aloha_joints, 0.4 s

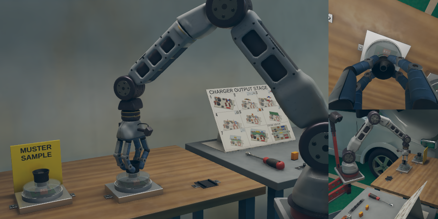R joints 19 31 100 0 49 -71, 822 -182 89, 0 0 -100, 61 79 0, 18, tips 19 -16 145, 18 17 146, -18 19 146, -18 -18 146. Torso joints 383. Base. Camera 619 946 455, 9 -98 -16, -100 -8 -2
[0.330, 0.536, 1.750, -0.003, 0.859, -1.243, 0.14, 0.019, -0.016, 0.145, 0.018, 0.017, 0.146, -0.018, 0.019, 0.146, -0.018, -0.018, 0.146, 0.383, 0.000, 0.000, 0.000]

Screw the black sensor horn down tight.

[0.330, 0.535, 1.751, -0.006, 0.857, -0.321, 0.02, 0.019, -0.004, 0.140, 0.018, -0.005, 0.136, -0.018, -0.005, 0.136, -0.018, 0.004, 0.136, 0.383, 0.000, 0.000, 0.000]
